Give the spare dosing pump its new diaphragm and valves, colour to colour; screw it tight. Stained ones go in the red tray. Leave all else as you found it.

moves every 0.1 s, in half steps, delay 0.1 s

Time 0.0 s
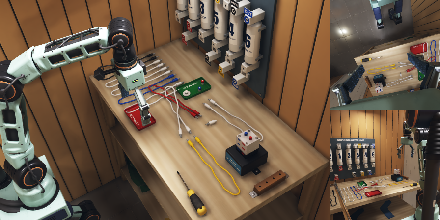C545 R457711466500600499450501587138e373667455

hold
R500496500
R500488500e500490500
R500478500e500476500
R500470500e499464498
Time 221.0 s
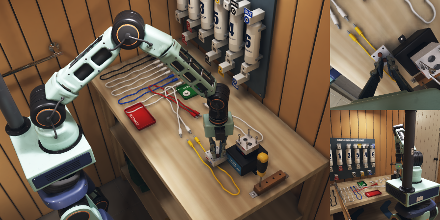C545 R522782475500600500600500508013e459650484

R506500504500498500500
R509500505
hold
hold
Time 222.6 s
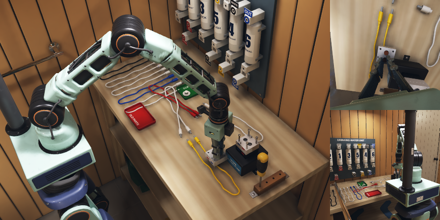C545 R523780476500600500554500584013e460648474

R500466500
R498466501
R498480501
R500494500
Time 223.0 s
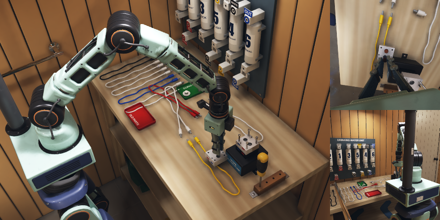C545 R523774476500600500554500584013e457645474

hold
hold
R480490515500490500500
R461482535500480500500
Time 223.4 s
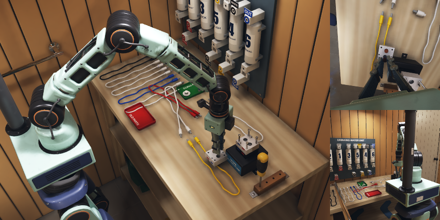C545 R522774476500600500553500584013e457645474

R436486554500472500500
R421498568500464500500
R415506575500460500500
R413508575501458502500
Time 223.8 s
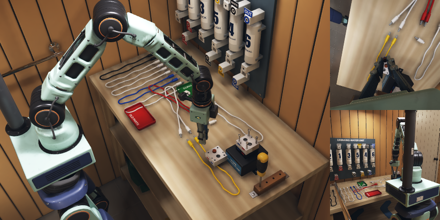C545 R508772488501600500532500595013e449638477

R413508575501458502500
R417508574501460502500
R415508575501460502500
R415508575498460501500
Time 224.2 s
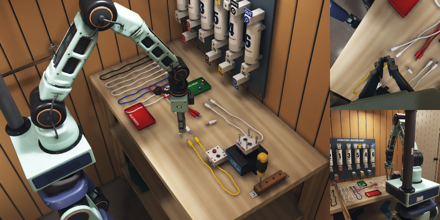C545 R486774507500600500497500600013e440631485

R415508575500458500500
R413508575501458502500
R415506575501460502500
R416508572501460502500
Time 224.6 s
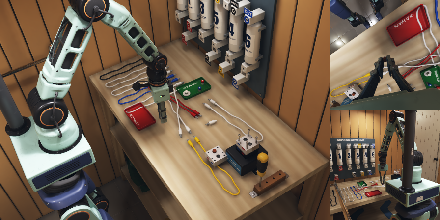C545 R469775521500600500470500595013e434630491

R429506562501466502500
R448504545501476502500
R472502525501486502500
hold
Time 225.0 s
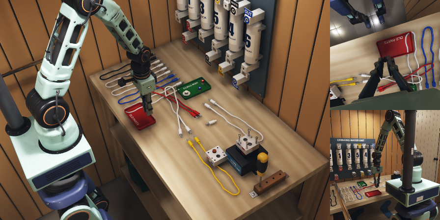C545 R454776533500600500448500585013e429629499

hold
R502500499
R501504502
R497520503501500497500
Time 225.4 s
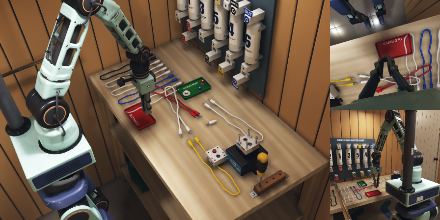C545 R454777533499600500448500585013e429630499

R495534504
R495540504
R499538503
R500528500500502500500
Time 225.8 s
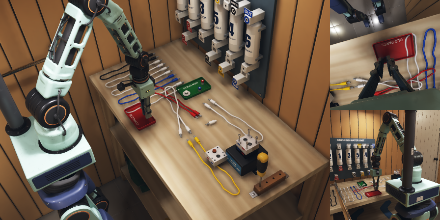C545 R454785534500600500448500585013e432634504

R500518500
hold
R500504500500500500510
hold
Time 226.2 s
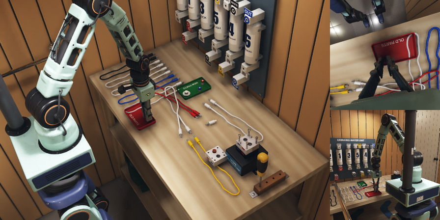C545 R454787534500600500449500586013e433636506

hold
hold
hold
hold
R500486500
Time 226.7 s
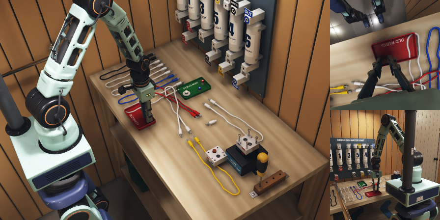C545 R454787534500600500449500586023e434636506

R505472496500496500500
R530464474500484500500
R559462450500472500500
R581470431500462500500
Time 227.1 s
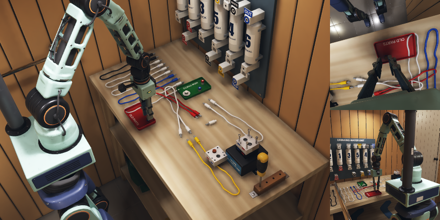C545 R458781530500600500442500581023e434632497

R590482426500456500500
R591490423498454501500
R592492422500454500500e544514422
R594490421500454500500e541518421
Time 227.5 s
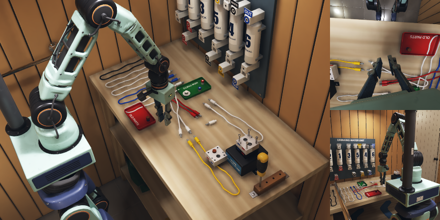C545 R478777514500600500418500558023e444633480

R592490422500456500500e536520427
R591490425499456498500e532524433
R592490422499454498500
R592490422500454500500
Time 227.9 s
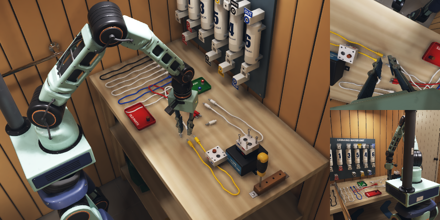C545 R499775498500600500404500527023e451639464

R590492426500456500500
R578494435499462498500
R559494450499470498500
R533496475499482498500
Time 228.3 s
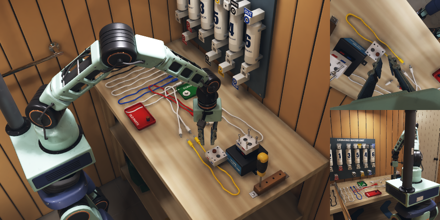C545 R515773484499600500400499500023e456645455

hold
R498500501
hold
R500502500
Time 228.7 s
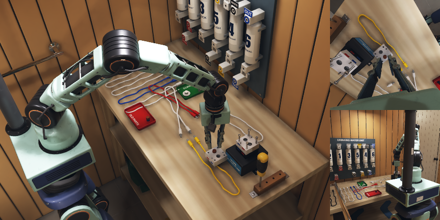C545 R519773481500600500400500492023e457646453

R501518502
R501532502
R501538502
R501536502
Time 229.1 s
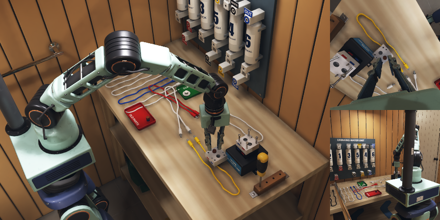C545 R520777481500600500400500492023e460649453

R501522502
R500506500
R500500500
R500500500500500500477
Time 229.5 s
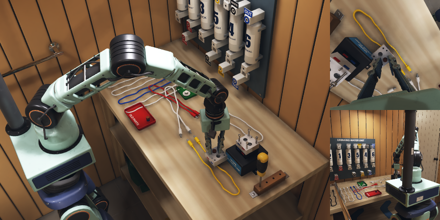C545 R520781481500600500400500492023e461651454

hold
hold
hold
hold
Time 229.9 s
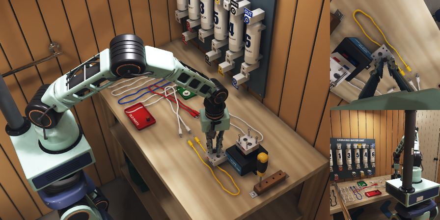C545 R520781481500600500400500492013e461651454

hold
hold
hold
R500500500500498500500
hold
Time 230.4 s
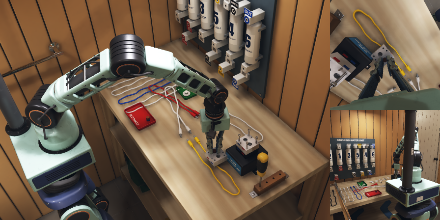C545 R520781481500600500400500492013e461651454

hold
R500500500500476500500
R500500500500452500500
R500500500502440499500
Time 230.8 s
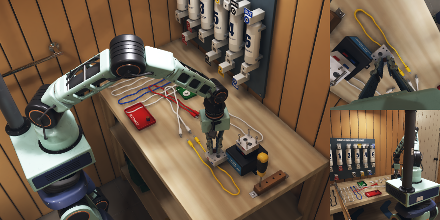C545 R520781481500600500402500479013e461652452

R500500500500434500500
R500500500500428500500
R503500501500430500500
R500500500500442500500
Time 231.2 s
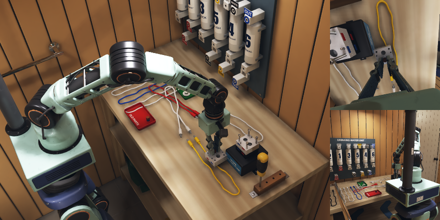C545 R520781481500600500425500434013e461654447

R500500500500456500500
R499500498500476500500
R500498500
R500488500
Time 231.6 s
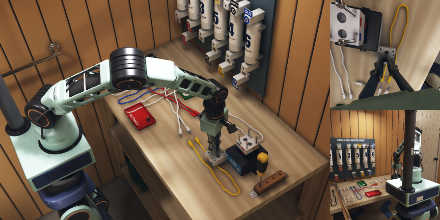C545 R520781481500600500446500416013e461655445

R500474500500500500500
R497466499
R497466499
R500480500
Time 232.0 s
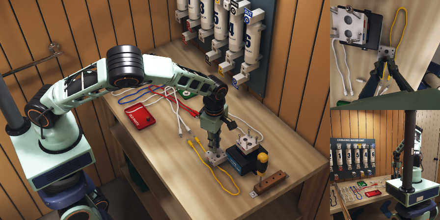C545 R519776481501600500446500416013e459651445

hold
hold
hold
R475500522500504500500e495492504
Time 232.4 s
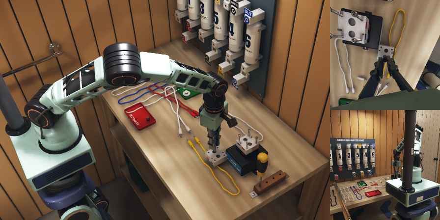C545 R520774481500600500446500416013e458651445

R449502544500508500500
R427502563500512500500
R414502577500516500500
R407504582498516501500
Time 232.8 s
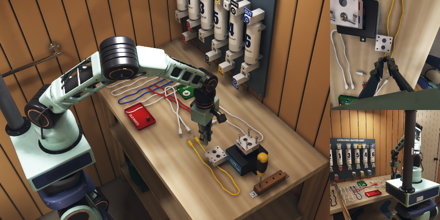C545 R507774491501600500440501420013e455644452

R408504580499516503500
R407504581501518502500
R407504581503516501500
R407502582501516502500
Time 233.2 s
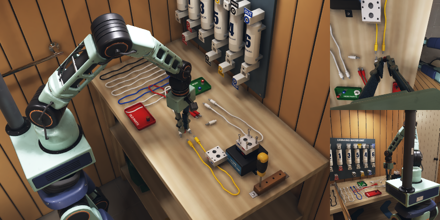C545 R486775509501600500430500429013e450637466

R408502580500516500500
R408504580500516500500
R407504582501516502500
R409504582501518502500
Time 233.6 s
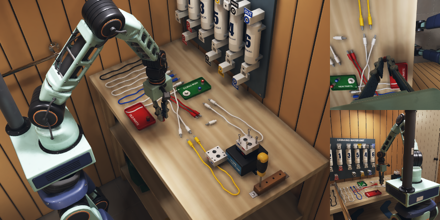C545 R466776526501600500422501437013e443634482

R410504579501518502500
R422502567500514500500
R440502553502510499500
R467500530503506501500
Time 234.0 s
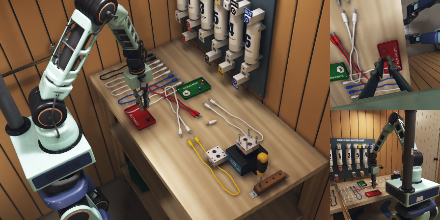C545 R447776542501600499415500447013e437633495

R491500508
hold
hold
R500518500
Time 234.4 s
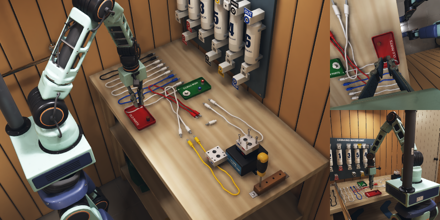C545 R445777544500600500414500448013e437633496

R500536500
R500542500
R500536500
R500528500
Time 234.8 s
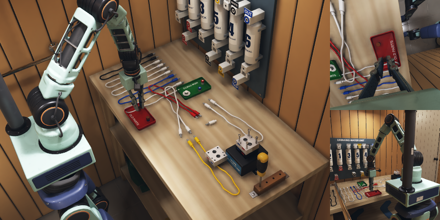C545 R444784544500600500414500448013e439638501

R502520499
hold
R500504500500500500510
hold
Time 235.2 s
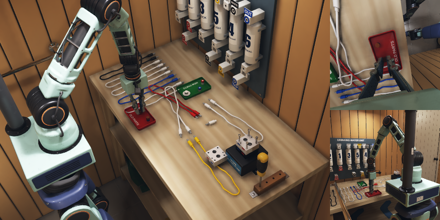C545 R444787544500600500414500448013e440639503

hold
hold
hold
hold
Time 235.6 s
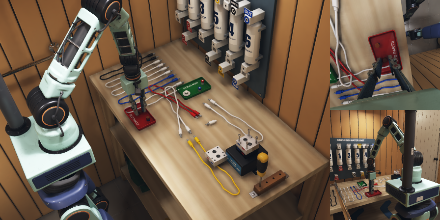C545 R444787544500600500414500448023e440639503

R500486500
R505472496497500499500
R530462474491500495500
R559460450485500491540e497480464
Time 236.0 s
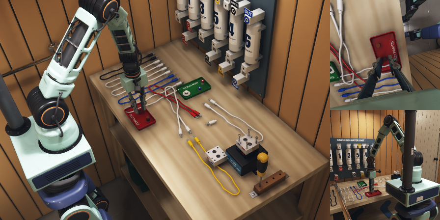C545 R447782542502600497414500448023e438636500

R579470430480500489540
R588482422476500486540
R592488420474500485539
R591490423475502487500
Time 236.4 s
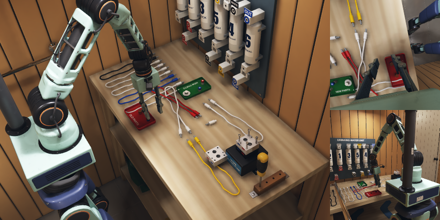C545 R463777529510598484414500448053e439634495

R593490418474502485500
R593490418476500484500
R592488420476500484500
R592490420474500485500
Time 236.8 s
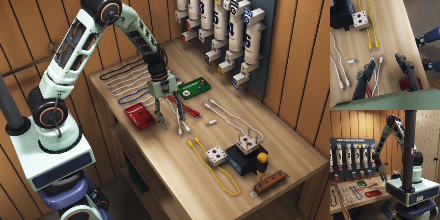C545 R484775511520592466414500449072e441636495

R593490419474500485500
R593490419475500483500
R592490420475500483500
R588492426476500484500e531534506
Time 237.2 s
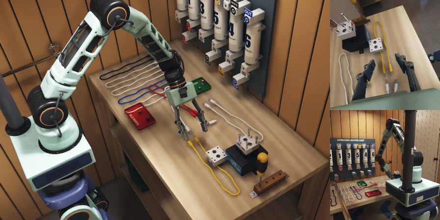C545 R507773492530580448414500450072e448643498

R578492435479500487500e530534504
R560494447484500489500
R532496473490498493500
R510500493
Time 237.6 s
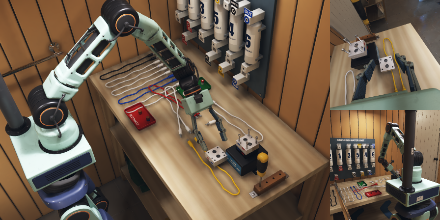C545 R520771481535571439414500450072e453648498

hold
hold
R500522500
R500542500
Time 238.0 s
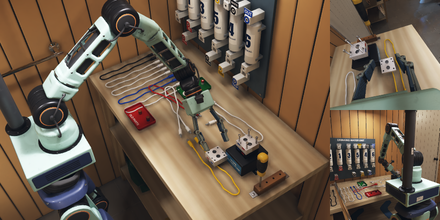C545 R520773481536571439414500449072e453650499

R501554502
R501554502
R499552503
R499546503
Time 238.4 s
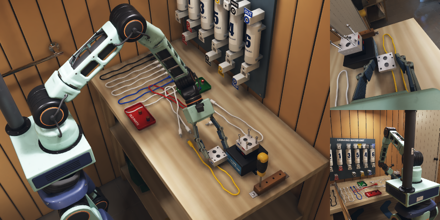C545 R520785481536571439414500449072e458658503

R500528500
R499510498
hold
hold
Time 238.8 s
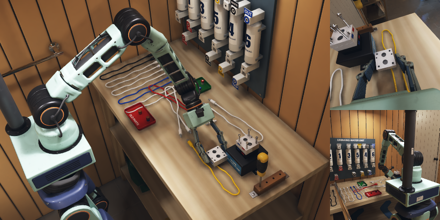C545 R520789481536571439414500449072e459661504

hold
R500498500500500500460
R500498500500500500460
R500500500500500500460
R500500500500500500460
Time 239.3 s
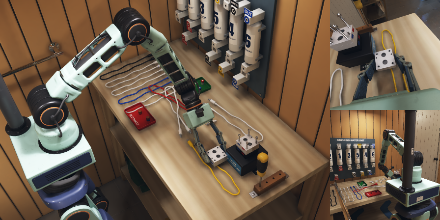C545 R520788481536571439414500449061e459660504

R501500502500500500490
R501500502500500500490
R503500501500498500490
hold
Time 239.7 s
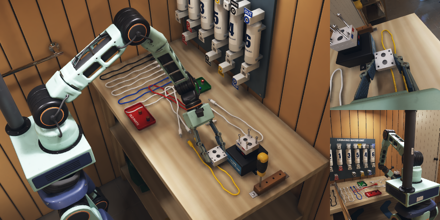C545 R520788481536571439414500449057e459661504

hold
hold
hold
R491484495
R479468487
